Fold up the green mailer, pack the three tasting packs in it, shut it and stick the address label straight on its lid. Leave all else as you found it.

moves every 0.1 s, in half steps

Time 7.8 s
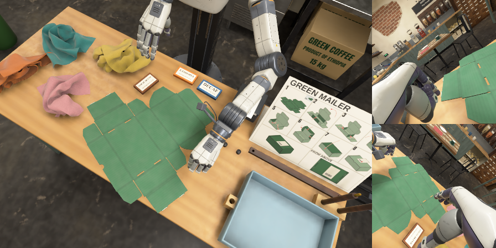C564 R488651396500600500456500410096t515488623i521606624m504606625r487607622l472604602e429606466 L518698306471591469553542574000t521456580i517453624m506457574r490459566l478461560e595679402

hold
hold
Rt505503501i500503499
Rt534524502i501513494m500508499r500503499
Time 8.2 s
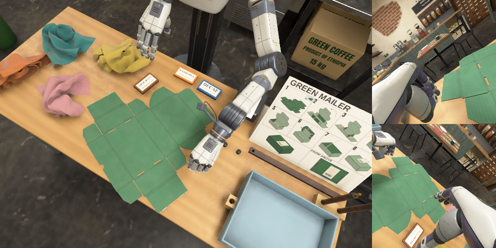C564 R487651396500600500456500410096t519490624i521607624m504607625r487607622l472604602e429606466 L517698306472591469553542574000t521456580i517453624m506457574r490459566l478461560e595679401

Rt557554489i503522488m500522494r499512496l498504497
Rt552580469i505531477m500535486r497525488l494507495
Rt515587454m500532484r496527484l491513489
Rt485565462m501521486r497519487l490515486
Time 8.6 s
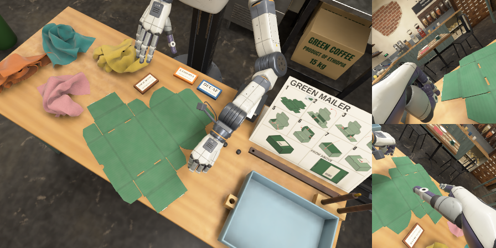C564 R487651396500600500455500410055t580568596i525635606m504641613r485630611l467609599e429606466 L517698306472591469553542574000t521456580i517453624m506457574r490459566l478461560e595679401

Rm501512489r498510492l494511489
Rt489510495i499501499m500505495r499504496
Rt496495505i494480515m499482512r500493506l499502498
Rt494480512i491447525m499428519r502455518l501481511
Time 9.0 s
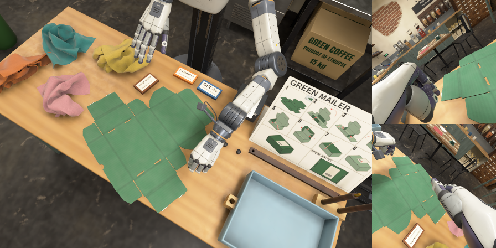C564 R487651396500600500456500410020t558598581i522626614m504639614r483635608l462618591e429606466 L517698306472591469553542574000t521456580i517453624m506457574r490459566l478461560e595679401

Rt484467511i493423519m501399486r505413500l509440508
Rt472458501i498433505m503420456r506415461l515424480
Rt471464494i500461497m502465455r505449450l512446458
Rt480476493i501488497l509481462
